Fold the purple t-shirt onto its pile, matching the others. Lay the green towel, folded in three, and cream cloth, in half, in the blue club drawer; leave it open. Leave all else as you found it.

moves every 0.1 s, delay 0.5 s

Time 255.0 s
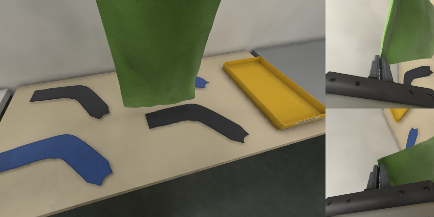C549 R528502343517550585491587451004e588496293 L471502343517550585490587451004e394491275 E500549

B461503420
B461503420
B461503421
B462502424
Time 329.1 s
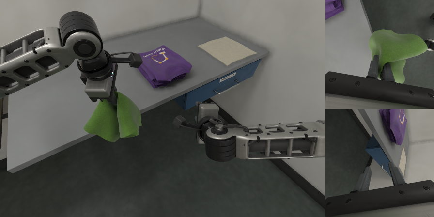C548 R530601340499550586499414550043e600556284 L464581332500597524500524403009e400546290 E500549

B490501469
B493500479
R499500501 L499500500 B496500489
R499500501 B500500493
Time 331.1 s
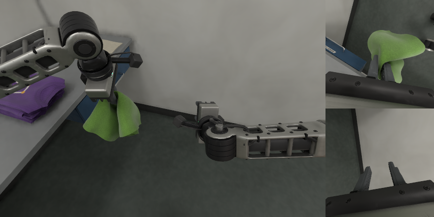C548 R530601340499550586499414550043e600556284 L464581332500597524500524403009e400546290 E500549

B507500470
R499500500 L499500499 B504500482
hold
R499500500
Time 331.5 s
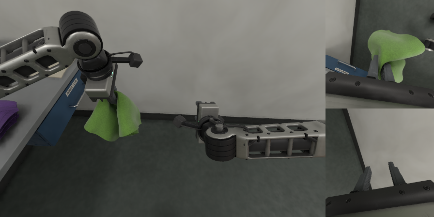C548 R530601340499550586499414550043e600556284 L464581332500597524500524403009e400546290 E500549

hold
L499500500
hold
hold
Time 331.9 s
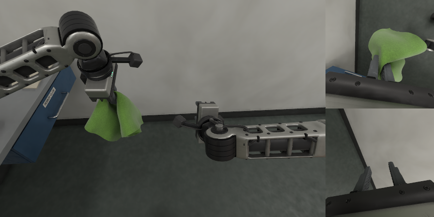C549 R530601340499550586499414550043e600556284 L464581332500597524500524403009e400546289 E500549

hold
hold
hold
hold
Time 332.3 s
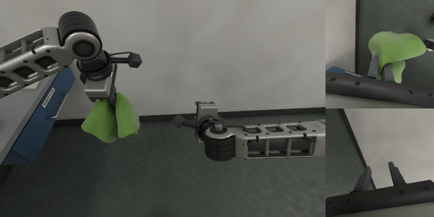C548 R530601340499550586499414550043e600556285 L463581332500597524500524403009e400546289 E500549

hold
hold
hold
hold
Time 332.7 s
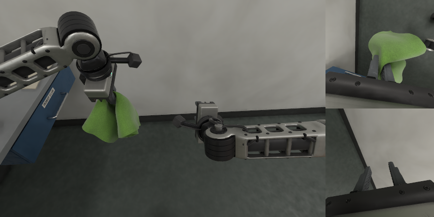C548 R530601340499550586499414550043e600556285 L463581332500597524500524403009e400546289 E500549

hold
hold
hold
hold
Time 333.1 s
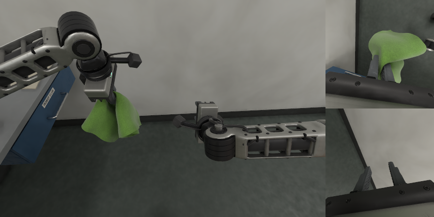C548 R530601340499550586499414550043e600556285 L463581332500597524500524403009e400546289 E500549

hold
hold
hold
hold
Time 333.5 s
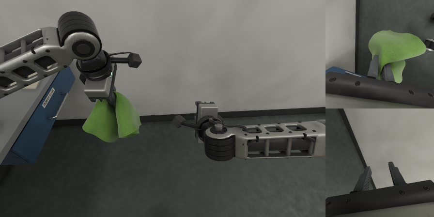C548 R530601340499550586499414550043e600556285 L463581332500597524500524403009e400546289 E500549

hold
hold
hold
hold
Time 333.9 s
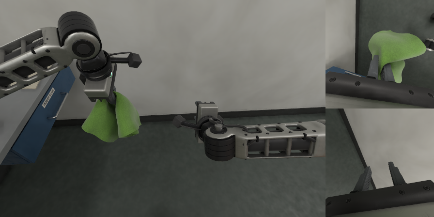C548 R530601340499550586499414550043e600556285 L463581332500597524500524403009e400546289 E500549

R499514494503500500503
R499527488506500500504
R499533485507500500500
R498533486507500500500
R498533486507500500500e489521492
R498533485507500500504e488520492
R499535485507500501500e488521490
R500538484506500500500e486522489
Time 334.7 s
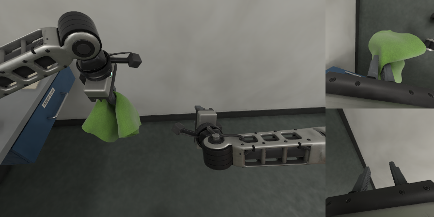C548 R530608337500545589499411545047e598563282 L463581332500597524500524403009e400546289 E500549

R500538485506500500500
R500538485506500500504
R500538484506500500500
R500534485506500500500
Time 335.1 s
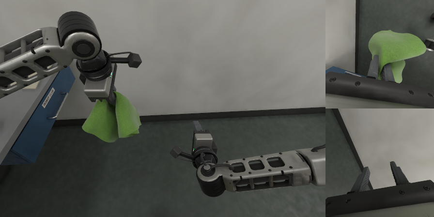C548 R529621331500537593499407537051e594570279 L463581332500597524500524403009e400546289 E500549

R500520491
R500507497
hold
hold
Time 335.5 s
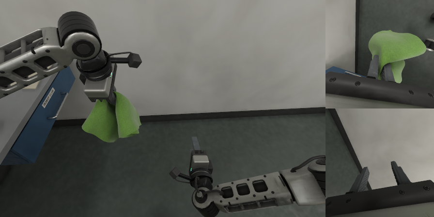C548 R529637325500527596500404527055e588580273 L463581332500597524500524403009e400546289 E500549

hold
B505500499
B513500496
B523500492
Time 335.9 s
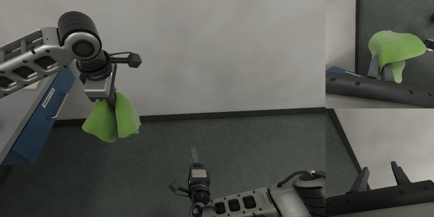C548 R529646321499522598500402522055e582585269 L463581332500597524500524403009e400546289 E500549

B532500489
B541499487
B548499485
B555499483
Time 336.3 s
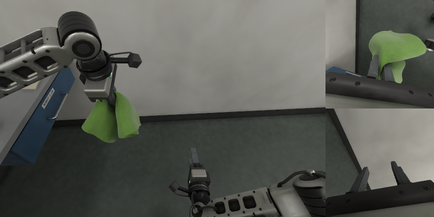C548 R529646321500522598500402522055e582585269 L463581332500597525500525403009e400546289 E500549

B560499480
B564499479
R501501500 B567499478
B569499478
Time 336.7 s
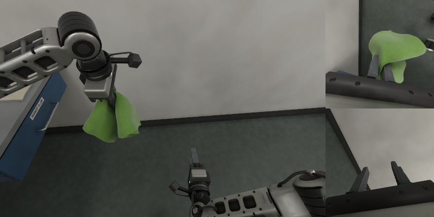C548 R529646321500522597500403522055e582585269 L463581332500597524500524403009e400546289 E500549

B569498478
B567498478
B565499478
B562499480
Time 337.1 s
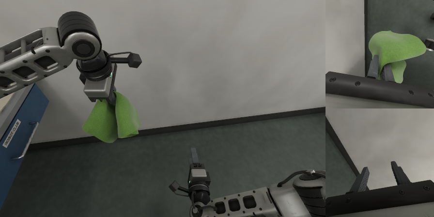C548 R529647321500522597500403522055e582585269 L463581332500597524500524403009e400546289 E500549

B557499482
B550499484
B543499486
B535500488
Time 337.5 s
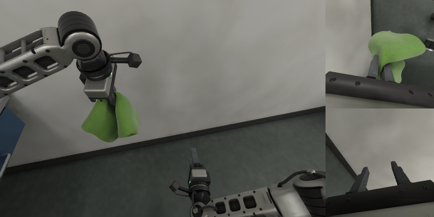C548 R529647321500522597500403522055e582585266 L463581332500597524500524403009e399546285 E500549

B526500491
B517500494
B508500498
B502500502
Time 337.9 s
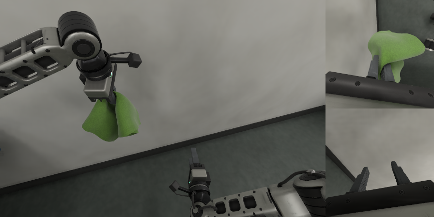C549 R529647321500523597500403523055e582585267 L463581332500597524500524403009e400546286 E500549

B500500507
B502500513
B503500519
B504500524
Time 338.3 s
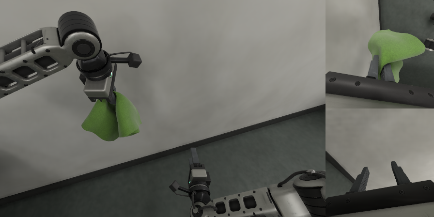C549 R529647321500523597500403523055e582585268 L463581332500597524500524403008e400546289 E500549

R499499500 B505500530
L499500500 B506500536
L499500500 B507500541
B508501546
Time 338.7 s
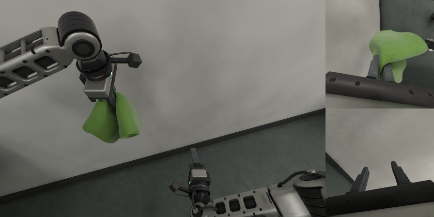C548 R529647321500522597500403522055e582585269 L463581332500597524500524403009e400546289 E500549

R500500500500499500500 L500500500500499500500 B508501551
L499500500 B508500555
R499500500 B509500560
B510501564
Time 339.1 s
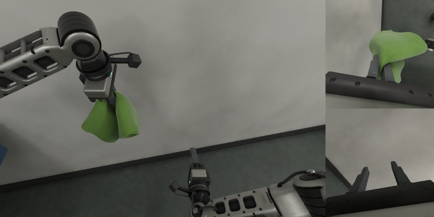C548 R529646321500522597500403522055e582585269 L463581332500597524500524403009e400546289 E500549

B511501568
B511501571
L500500500500499500500 B511500574
B512501577
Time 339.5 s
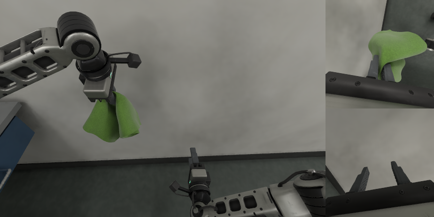C548 R528646321499522597500403522055e582585269 L463581332500597524500524403008e400546289 E500549

B512501580
B513501582
B513501583
R500500500 B513501585
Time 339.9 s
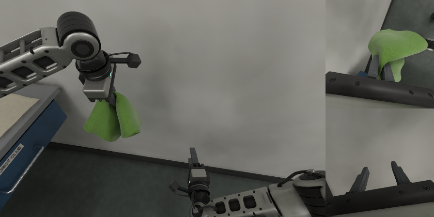C548 R528647321499522597500403522055e583585266 L463581332500597524500524403008e402546291 E500549

B513501586
B513501586
B513501585
B513501585
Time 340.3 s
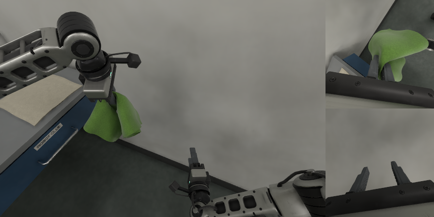C548 R528647321499522597500403522055e582585269 L463581332500597524501524403008e400546289 E500549

B513501585
B513501584
B513501582
B513501580
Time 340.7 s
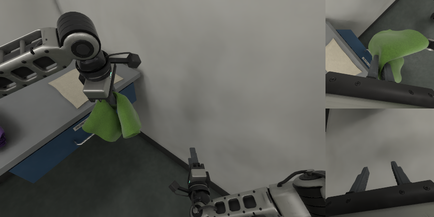C548 R528647321499522597500403522055e582585269 L463581332500597524501524403008e400546289 E500549

B512501578
B511501575
B511501572
B511500569
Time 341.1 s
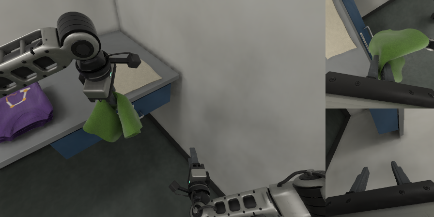C548 R528647321499522597500403522055e584585266 L463581332500597524501524403008e402546291 E500549

B510500565
B509500561
B509501556
B508501552
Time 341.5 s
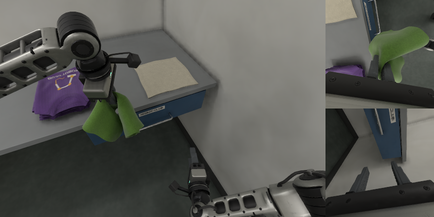C548 R528647321499522597500403522055e584585266 L463581332500597524501524403008e402546291 E500549

R501500500 B507500547
B506500542
L501499500 B506500536
B505500531
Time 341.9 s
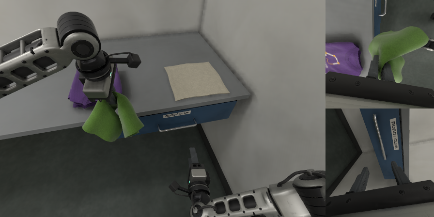C548 R528647321499522597500403522055e582585269 L463581332500597524501524403008e400546289 E500549

B504500526
B503500520
B502500514
R501500500 L501500500 B501500508
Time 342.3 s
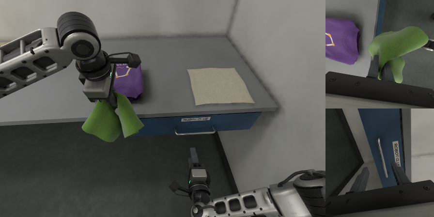C548 R529647321499522597500403522055e583585268 L463581332500597524501524403008e401546290 E500549

hold
hold
hold
hold
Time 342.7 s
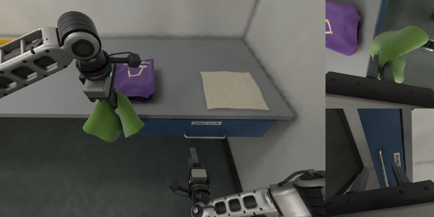C548 R529646321499522597500403522055e583585269 L463581332500597524501524403008e400546290 E500549

hold
hold
hold
hold
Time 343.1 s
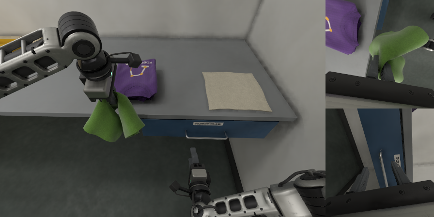C548 R529646321499522597500403522055e583585269 L463581332500597524501524403008e400546289 E500549

hold
hold
hold
hold
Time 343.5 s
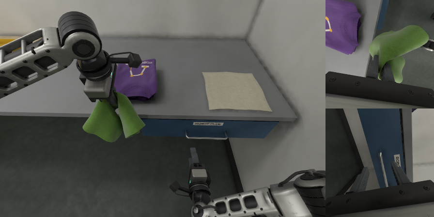C548 R529646321499522597500403522055e583585269 L463581332500597524501524403008e400546289 E500549

hold
hold
hold
hold
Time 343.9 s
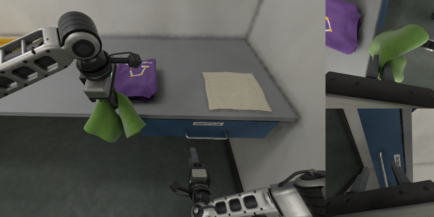C548 R529646321499522597500403522055e583585269 L463581332500597524501524403008e400546289 E500549

hold
hold
hold
hold
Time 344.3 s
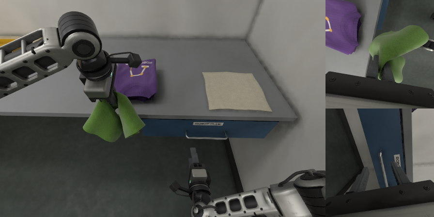C548 R529646321499522597500403522055e583585269 L463581332500597524501524403008e400546289 E500549

hold
hold
hold
hold
hold
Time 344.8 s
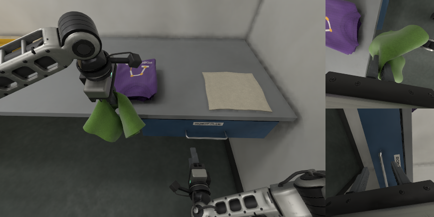C548 R529646321499522597500403522055e583585269 L463581332500597524501524403008e400546289 E500549

R507500506496497501497
R513501512492494503500
R517500515491493503500
R516500514491493503495
R516500514491493503500
R516501514491493503497
R516501514491493503500
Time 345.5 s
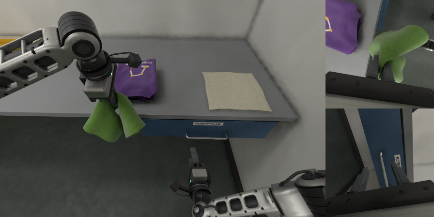C548 R531647323496526596500403526052e587582271 L463581332500597524501524403008e400546289 E500549

R515500513491493503500
R516500513491493503500
R514501513491493503495e512480505
R506505516494496502500e501490508
